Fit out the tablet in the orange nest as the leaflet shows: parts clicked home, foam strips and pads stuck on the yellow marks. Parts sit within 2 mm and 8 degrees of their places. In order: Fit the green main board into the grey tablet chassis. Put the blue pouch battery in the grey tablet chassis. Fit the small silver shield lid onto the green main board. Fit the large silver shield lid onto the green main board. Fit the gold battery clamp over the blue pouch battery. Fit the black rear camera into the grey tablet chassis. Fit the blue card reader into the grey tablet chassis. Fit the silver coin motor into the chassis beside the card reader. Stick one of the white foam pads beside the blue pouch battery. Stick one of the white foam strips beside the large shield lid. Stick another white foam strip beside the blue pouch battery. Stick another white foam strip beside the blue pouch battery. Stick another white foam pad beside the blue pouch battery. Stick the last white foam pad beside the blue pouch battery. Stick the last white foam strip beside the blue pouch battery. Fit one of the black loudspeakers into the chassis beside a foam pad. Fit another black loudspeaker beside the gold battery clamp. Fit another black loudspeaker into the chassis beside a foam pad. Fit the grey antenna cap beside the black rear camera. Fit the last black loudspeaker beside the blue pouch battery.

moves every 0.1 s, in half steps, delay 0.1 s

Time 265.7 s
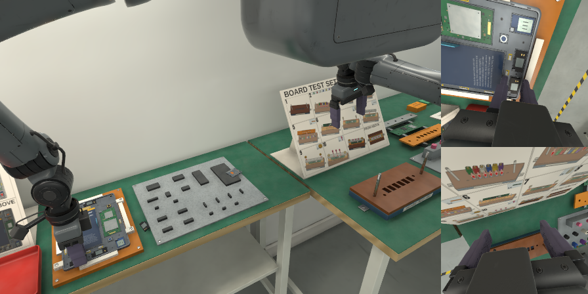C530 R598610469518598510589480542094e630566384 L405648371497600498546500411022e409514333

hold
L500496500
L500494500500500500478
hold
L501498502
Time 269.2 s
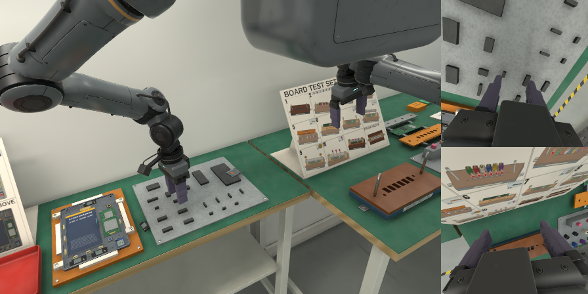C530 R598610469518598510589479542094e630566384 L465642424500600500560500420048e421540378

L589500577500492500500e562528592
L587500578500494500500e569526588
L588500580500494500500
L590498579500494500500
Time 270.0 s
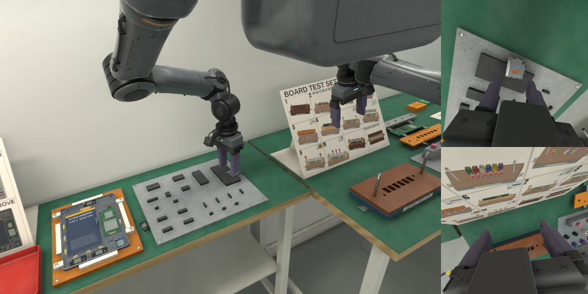C530 R598610470518598510589479542094e630566384 L500642455501600500566499425048e449547408

hold
L500500500
hold
L500502500
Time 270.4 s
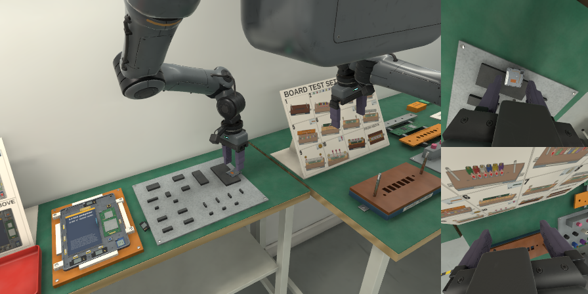C530 R598610469518598510589480542094e630566384 L502642458500600500566500425048e452547410

L499514498
L497528497500498500500
L499528498
L500522500
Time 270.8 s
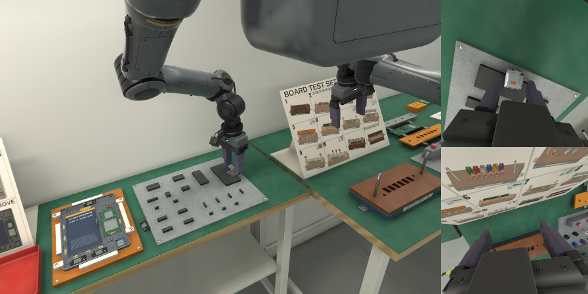C530 R598610469518598510589480542094e630566384 L502645457500600500566500425048e453548410

L501516502
L501512502
L500508500
hold
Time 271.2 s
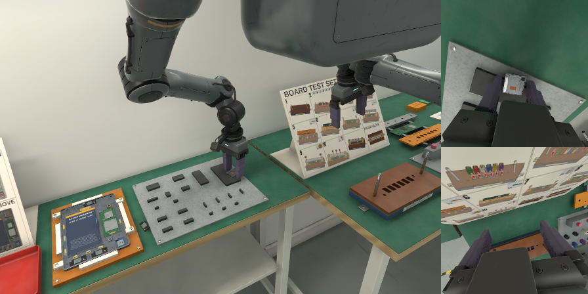C530 R598610469518598510589480542094e630566384 L502649458500600500566500425048e454549410

hold
L499502498500500500500
L499498498500500500485
hold
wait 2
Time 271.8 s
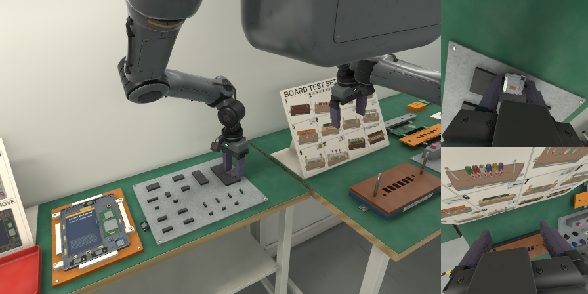C530 R598610469518598510589480542094e630566384 L502649457500600500566500425048e454549410

hold
hold
L500498500
L500492500
L500482500
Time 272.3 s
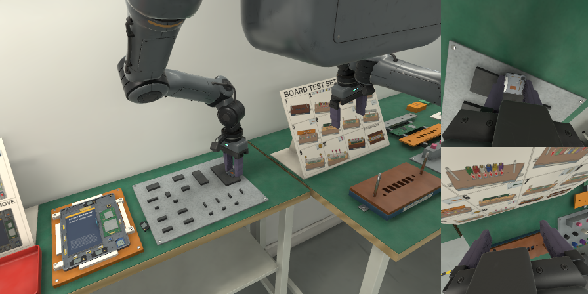C530 R598610469518598510589480542094e630566384 L502649457500600500566500425038e454549410

L500472500
L500468500
L500478500
hold
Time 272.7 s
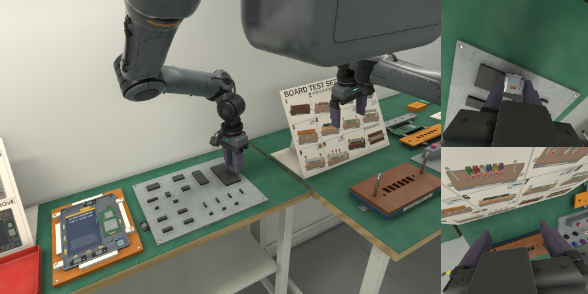C530 R598610469518598510589480542094e630566384 L502643457500600500566500425038e452548410

hold
hold
L474496494500490500500
L445492484500476500500e454492473
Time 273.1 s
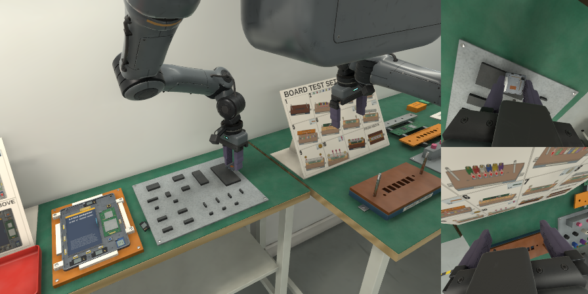C530 R598610469518598510589480542094e630566384 L502642457500600500567500426038e452548410

L414492473500464500500
L395496468500456500500
L388500466500454500500
L387500465500454500500
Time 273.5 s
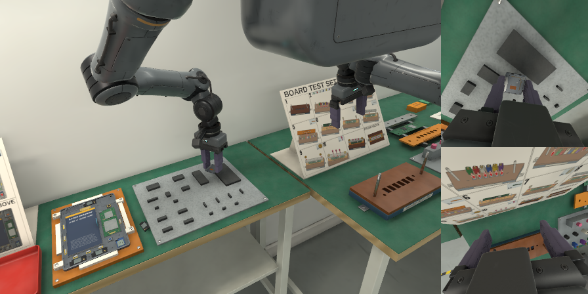C530 R598610469518598510589480542094e629566384 L482641451500600500586500448038e439546400

L388500466500452500500
L388502466500452500500
L388502466500452500500e454478442
L386500468500452503500
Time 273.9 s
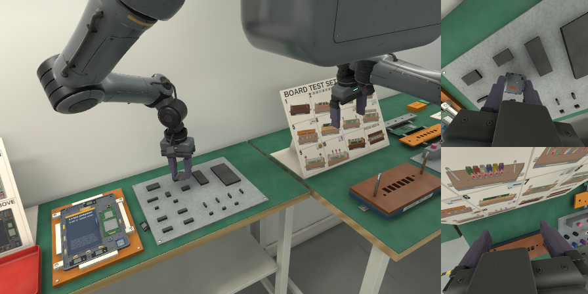C530 R598610469518598510589480542094e629566384 L454641443500600500599500487038e424542382

L386498468500454503500
L388500464500454500500
L388502464500452500500
L388502466500454500500
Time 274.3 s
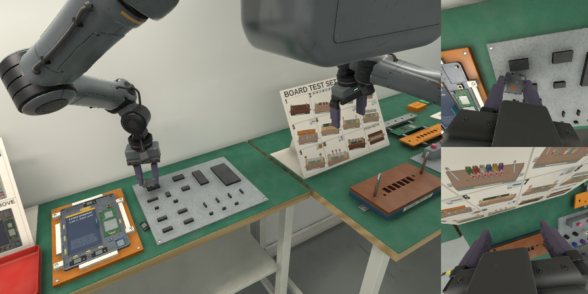C530 R598610469518598510589480542094e629566384 L432641436499600499598501519038e418539373

L388508469500460500500
L392514468501468502500
L417518473501482502500e493490495
L445518484
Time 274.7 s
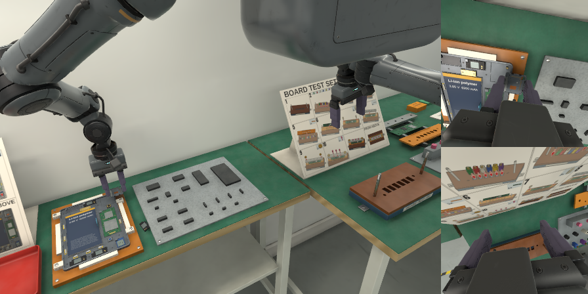C530 R598610469518598510589480542094e630566384 L408643429499600499589501545038e415536367

L472510495
hold
hold
hold
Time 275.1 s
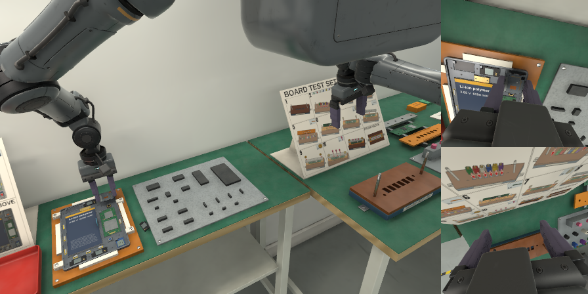C530 R598610469518598510589480542094e630565384 L403645427499600500589501546038e415535367

L502510499
L502516499
L502514499
L501506502500500500510
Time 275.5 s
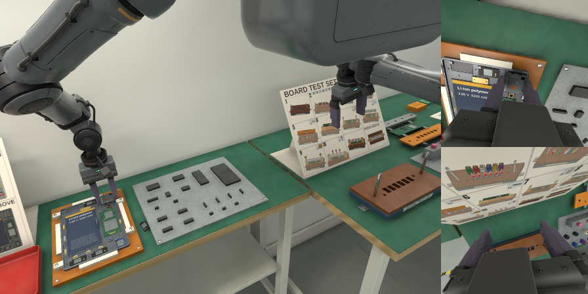C530 R598610469518598510589480542094e630565384 L403647427499600500589501546038e416536367

L498502501499500498505
hold
hold
hold
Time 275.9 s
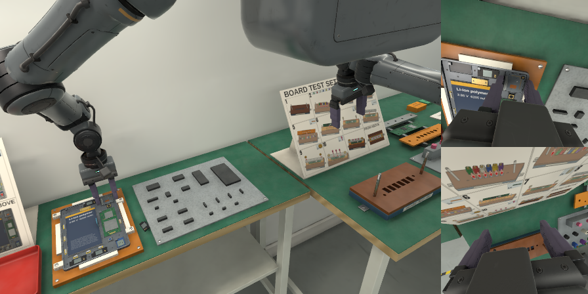C530 R598610469518598510589480542094e630565384 L403648427500600499589501546047e416536368

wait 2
L500498500
L500496500500500500460
L500496500501500502460
L500498500501500502471
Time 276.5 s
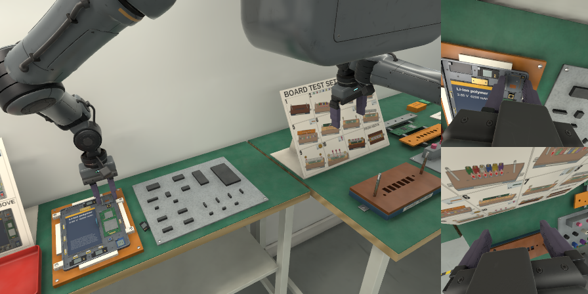C530 R598610469518598510589480542094e630565384 L403647427500600499589501546029e416536368

hold
hold
hold
hold
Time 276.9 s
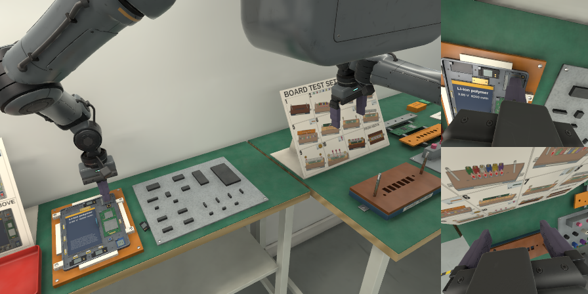C530 R598610469518598510589480542094e630565384 L403647427499600500589501546000e416536368

L500504500500500497500
L500510500
L500514500
L500518500
hold
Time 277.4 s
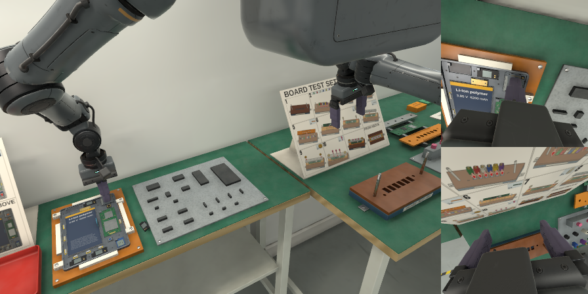C530 R598610469518598510589480542094e630565384 L403648427500600500589500546000e416536368

hold
L500502500
L502488499501498502540
L508480494500500500540
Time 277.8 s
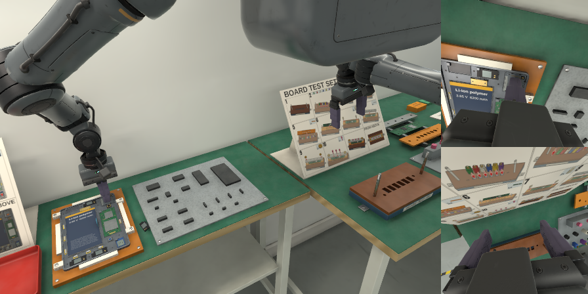C530 R598610469518598510589480542094e630565384 L403648427500600500589500546000e416537368

L514480486500504500540
L528486477504520502540
L540492469508538504540
L544496465514554504534
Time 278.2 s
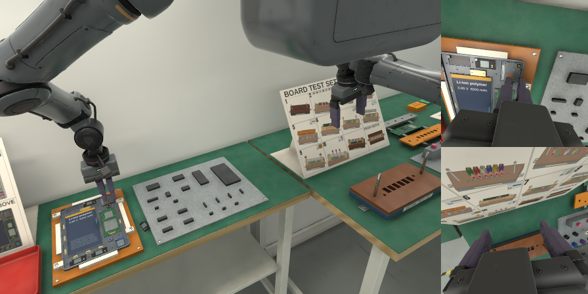C530 R598610469518598510589480542094e630565384 L408644424499600502593500536020e414534362

L545498467515562503500
L544498465516566500500
L545498467516566497500
L545500467516566497500
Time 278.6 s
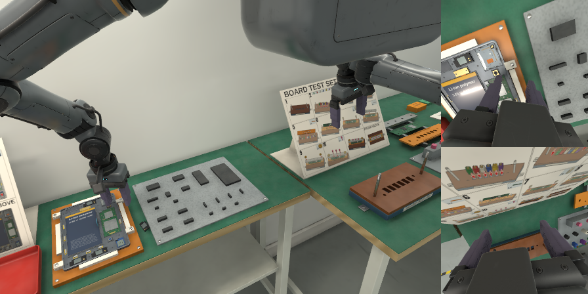C530 R598610469518598510589480542094e629565384 L417643416502599513599500489047e411529349

L548500467516566494500
L550500466515566493500
L547500466514564491500e495480481
L548502464511558491500
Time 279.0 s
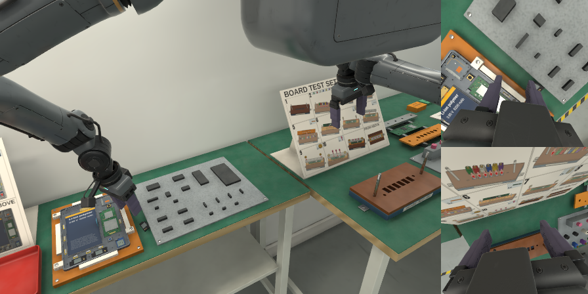C530 R598610469518598510589480542094e630565384 L428643409515597521582500443047e411525341

L547502466509550492500
L536506472505530493500
L523508481
L511504491
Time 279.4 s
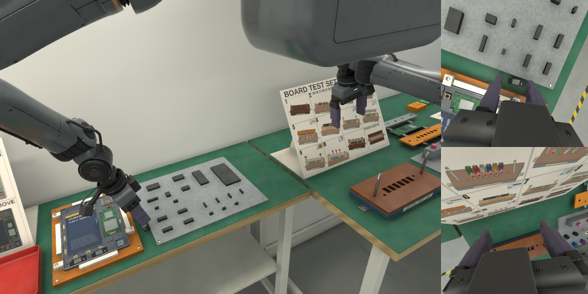C530 R598610469518598510589480542094e630566384 L437644402526595520561500421047e410523339

hold
hold
hold
L498514501502502499500
L498528501
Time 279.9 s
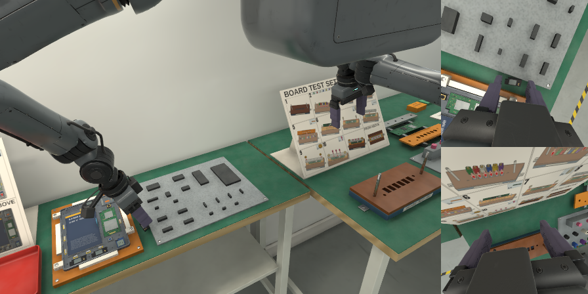C530 R598610469518598510589480542094e630566384 L438644401526595520561500421047e410523338

L500530500502502499500
L500522500
L499516498
L497514500
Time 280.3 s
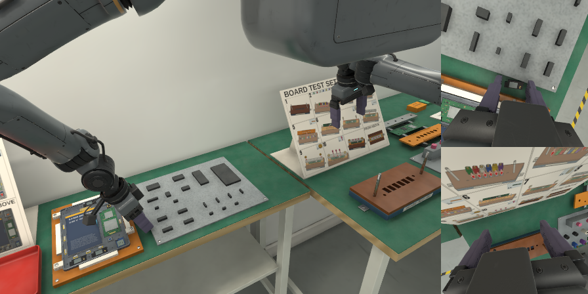C530 R598610469518598510589479542094e630566384 L438650401527594520560500420047e411526340

L500508500
hold
hold
L500502500
L500500500500500500485
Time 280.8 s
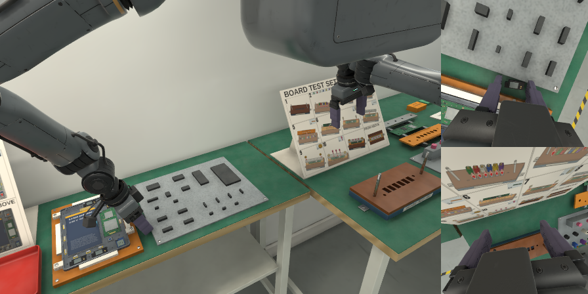C530 R598610469518598510589480542094e630566384 L438651401527594520560500420047e412527340

hold
hold
hold
hold
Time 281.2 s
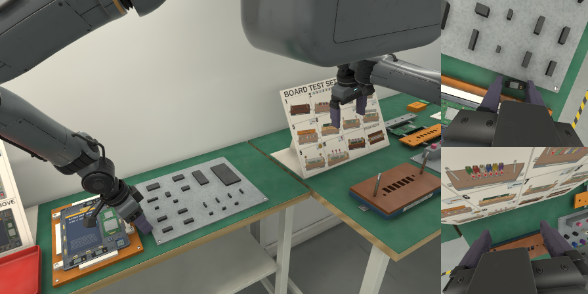C530 R598610469518598510589480542094e630566384 L437651401527594520560500420038e412527340

hold
L501498502
L501490502500500500495
L500482500
L499472498
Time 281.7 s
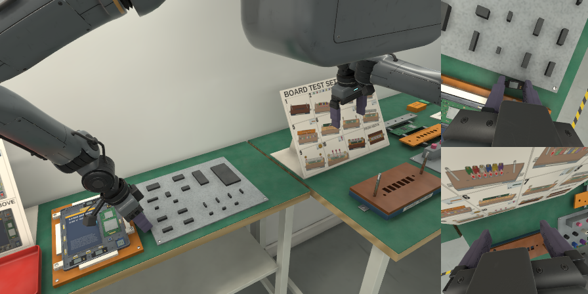C530 R598610469518598510589480542094e630566384 L438650401527594520560500420036e412527340

L499468498
L500478500
hold
hold
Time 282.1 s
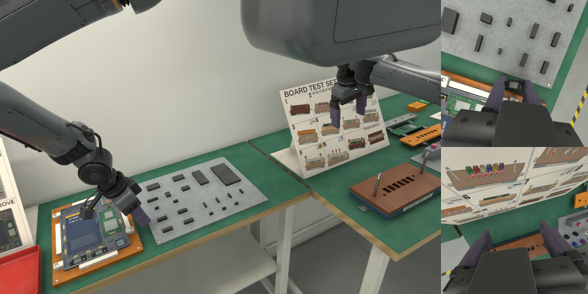C530 R598610469518598510589480542094e630566384 L438645401527594520560500420036e410523338

hold
L481490508497484503500
L458482515492466506500
L431486521489450509500
L415494527488438510500
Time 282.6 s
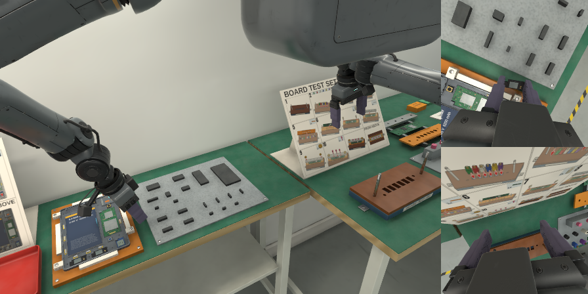C530 R598610469518598510589480542094e630566384 L433643403522595521570499428036e410522337

L408498528486434509500
L407500529485434507500
L408500528484432506500e498514541
L410500526483432504500
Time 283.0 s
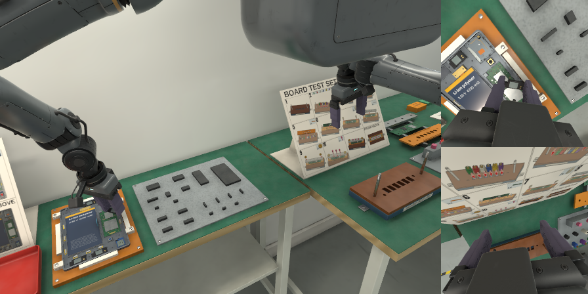C530 R598610469518598510589480542094e630566384 L411642410505598517597499476036e410524343

L410502526483434501500
L411504525483434499500
L414506525485438497500
L420510523486446496500
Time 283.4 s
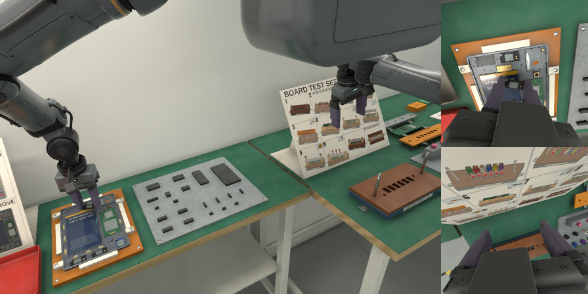C530 R598610469518598510589479542094e630566384 L394643414499600506598499521036e411528353

L440516519490466498500
L459518514
L478514505
hold
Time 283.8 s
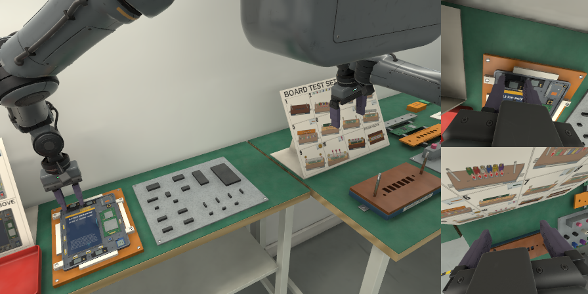C530 R598610469518598510589479542094e630566384 L380646419501600499589499546036e415533370

hold
hold
hold
hold
L500504500497500500500
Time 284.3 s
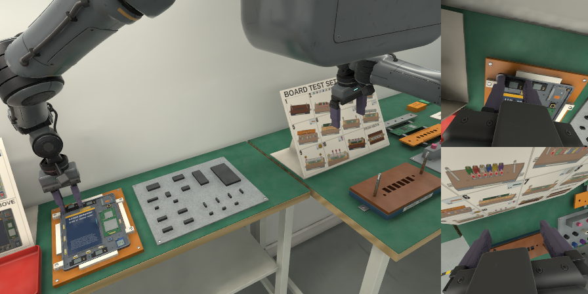C530 R598610469518598510589480542094e630566384 L379646419500600499589500546036e415534372

L499508498
L501508502497500500500
L500504500498500501510
L498502501500500500505
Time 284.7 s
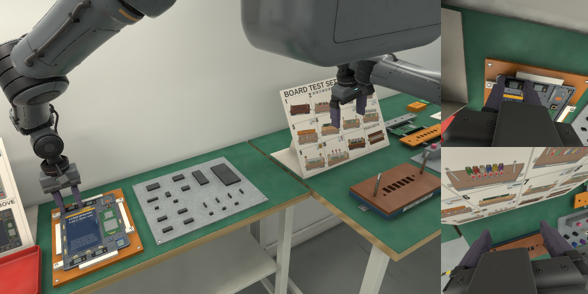C530 R598610469518598510589480542094e630566384 L379648419501600497589501546036e416535374

hold
hold
hold
L499496498
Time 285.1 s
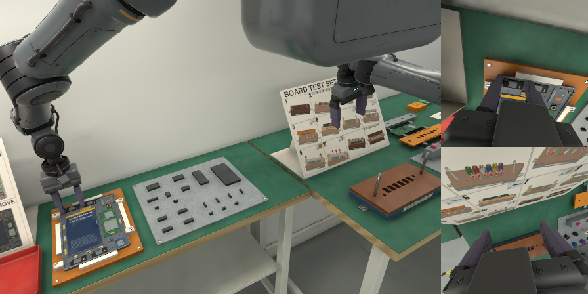C530 R598610469518598510589479542094e630566384 L379648419501600498589500546045e416535375

L500494500
L500496500500500500460
hold
hold
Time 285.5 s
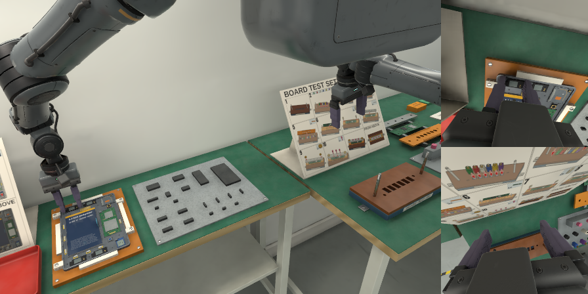C530 R598610469518598510589480542094e630566384 L379647419501600497589501546027e416534374

hold
hold
hold
L500500497501500502500
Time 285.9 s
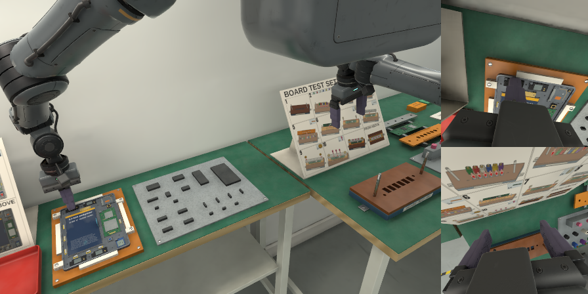C530 R598610469518598510589480542094e630566384 L379647419501600498589500546000e416534374

L504502492504500502500
L504504492
L503508495
L501510502
